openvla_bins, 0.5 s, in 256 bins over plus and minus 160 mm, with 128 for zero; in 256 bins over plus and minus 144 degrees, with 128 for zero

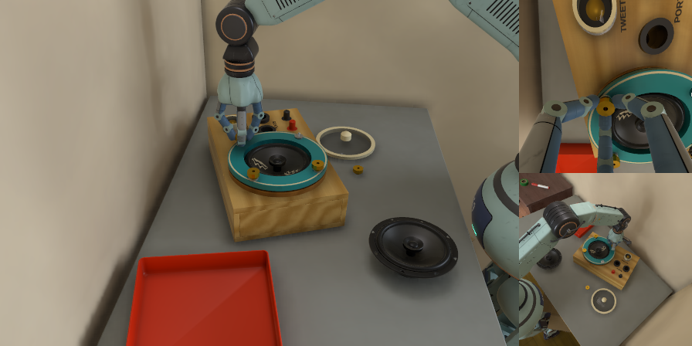R -41 -79 1070, -1 82 58, 91 24 -33, 19, tips 0 -18 146, 15 9 147, -14 8 146. Base. Camera 688, 1 -82 -58

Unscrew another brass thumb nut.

128 126 128 128 138 135 30 128 121 130 139 135 134 117 131 133 128 128 128
